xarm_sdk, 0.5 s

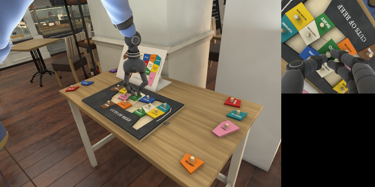R 346 -745 91, -4 6 -100, 9 99 6, 2, tips 0 -13 176, 15 14 179, -15 8 177. Base. Camera -459 -751 529, 87 -2 -49, -8 -99 -10
arm.set_servo_cartesian([345.7, -745.2, 91.4, 176.6, -2.8, 175.0])
arm.set_gripper_position(10)
arm.move_thumb(0.0, -13.3, 176.2)
arm.move_index(15.2, 14.0, 178.8)
arm.move_middle(-15.2, 8.1, 177.4)
base.move(0.0, 0.0, 0.0)

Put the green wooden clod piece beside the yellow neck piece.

arm.set_servo_cartesian([454.4, -659.5, 90.7, 175.1, -3.0, 181.7])
arm.set_gripper_position(1)
arm.move_thumb(0.0, -10.7, 175.1)
arm.move_index(15.2, 8.9, 177.2)
arm.move_middle(-15.2, 7.9, 177.3)
